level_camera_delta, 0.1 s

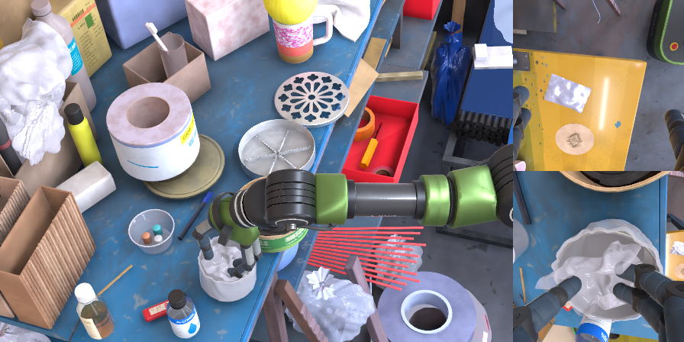R -188 1186 811, -31 95 1, 86 28 -42, 31, tips 0 -26 147, 12 24 147, -12 21 147. L 28 1584 553, 0 100 0, 94 0 -34, 126, tips 0 75 145, 12 -74 147, -12 -74 147. Camera 2527, -8 76 64, 99 11 0

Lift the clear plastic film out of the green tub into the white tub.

R513461520499503495508t500494500i500504501m500500500 L500500500500500500500
